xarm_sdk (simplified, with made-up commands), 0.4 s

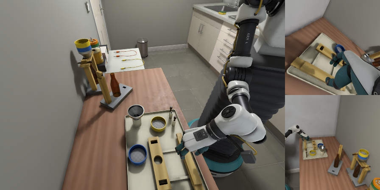R 559 -281 95, 1 0 -100, 47 -88 1, 42, tips 15 18 124, 23 75 125, 6 76 125, -10 40 66, -21 39 60. Base. Camera 816 -357 619, -66 -30 -69, -39 92 -3
arm.set_servo_cartesian([558.8, -281.3, 95.1, 179.7, -0.2, 28.2])
arm.set_gripper_position(376)
arm.move_thumb(14.9, 18.1, 124.0)
arm.move_index(23.4, 75.5, 125.4)
arm.move_middle(6.0, 75.6, 124.9)
arm.move_ring(-9.9, 40.2, 65.9)
arm.move_little(-21.4, 39.2, 59.6)
base.move(0.0, 0.0, 0.0)

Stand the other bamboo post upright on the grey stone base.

arm.set_servo_cartesian([562.4, -269.3, 90.3, 179.4, -0.4, 30.5])
arm.set_gripper_position(378)
arm.move_thumb(15.1, 18.0, 123.8)
arm.move_index(23.5, 76.2, 126.0)
arm.move_middle(6.1, 74.8, 125.2)
arm.move_little(-21.2, 39.2, 59.7)
